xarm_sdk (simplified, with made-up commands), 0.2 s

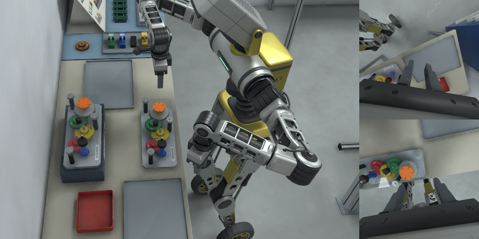R 304 -150 1063, 0 0 -100, -22 -98 0, 64. L 333 325 1122, 0 0 -100, 80 59 0, 26. Base. Camera 726 1016 2261, -27 -60 -76, -93 36 5
right.set_servo_cartesian([303.6, -149.6, 1063.1, -179.8, 0.0, -12.5])
right.set_gripper_position(493)
left.set_servo_cartesian([332.5, 324.8, 1121.7, 179.7, 0.0, 126.5])
left.set_gripper_position(201)
base.move(0.0, 0.0, 0.0)

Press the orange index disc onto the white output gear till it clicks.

right.set_servo_cartesian([294.9, -178.8, 1089.6, -179.8, -0.1, -18.3])
left.set_servo_cartesian([332.7, 324.7, 1121.7, 179.7, 0.0, 126.5])
base.move(-0.1, 0.0, 0.0)
